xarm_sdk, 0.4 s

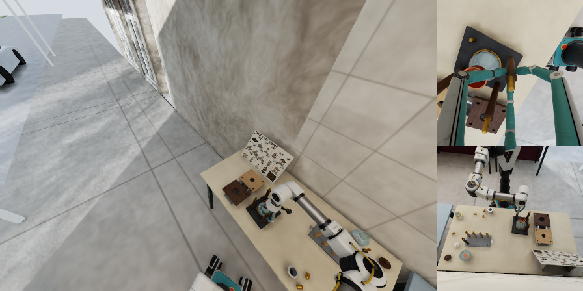R 507 -62 166, 0 0 -100, -86 51 0, 21, tips 0 -15 199, 15 9 199, -15 9 199. Base. Camera 59 34 1150, 60 35 -71, 50 -87 0
arm.set_servo_cartesian([507.3, -62.4, 166.0, 180.0, 0.2, -120.6])
arm.set_gripper_position(102)
arm.move_thumb(0.0, -14.8, 198.7)
arm.move_index(15.0, 9.5, 198.7)
arm.move_middle(-15.4, 9.2, 198.8)
base.move(0.0, 0.0, 0.0)

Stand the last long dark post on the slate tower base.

arm.set_servo_cartesian([507.2, -61.5, 205.9, 180.0, 0.2, -120.6])
arm.set_gripper_position(163)
arm.move_thumb(0.0, -23.1, 199.7)
arm.move_index(19.9, 11.5, 199.7)
arm.move_middle(-20.4, 12.2, 198.8)
base.move(0.0, 0.1, 0.0)
